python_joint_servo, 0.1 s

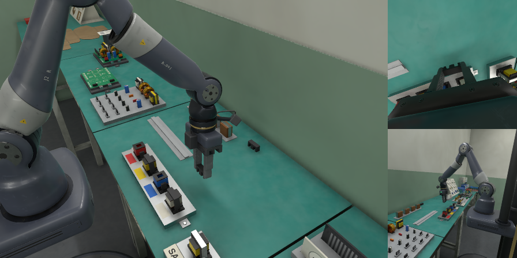R joints 13 41 94 -11 50 -4, 455 -124 78, -12 -12 -99, -1 -99 12, 41. Torso joints 508. Base. Camera 170 -627 618, 38 72 -58, 87 -49 -5
arm.servo_j([0.227, 0.713, 1.646, -0.188, 0.878, -0.078])
arm.gripper.move(0.041)
torso.move(0.508)
base.move(0.000, 0.000, 0.000)

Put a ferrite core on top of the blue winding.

arm.servo_j([0.148, 0.634, 1.780, -0.203, 0.847, 0.000])
arm.gripper.move(0.032)
